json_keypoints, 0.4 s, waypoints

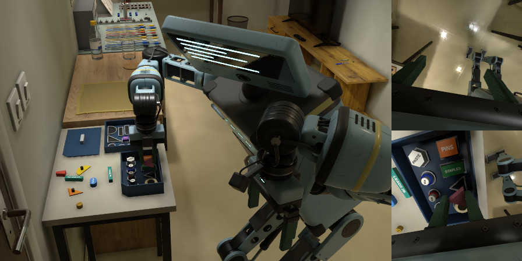R 376 -249 859, 1 0 -100, -98 20 -1, 30. L 297 361 1095, 0 0 -100, 0 -100 0, 110. Base. Camera 636 839 1641, -32 -80 -52, -93 37 0
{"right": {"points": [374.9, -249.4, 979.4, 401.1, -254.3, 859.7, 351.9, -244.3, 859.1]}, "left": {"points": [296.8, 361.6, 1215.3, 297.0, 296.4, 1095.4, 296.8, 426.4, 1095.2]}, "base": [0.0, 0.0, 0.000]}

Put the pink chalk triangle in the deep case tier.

{"right": {"points": [372.0, -249.7, 971.2, 383.0, -251.6, 851.3, 362.9, -247.5, 851.1]}, "left": {"points": [297.1, 361.6, 1215.2, 297.2, 296.5, 1095.3, 297.1, 426.5, 1095.1]}, "base": [0.1, 0.4, 0.000]}
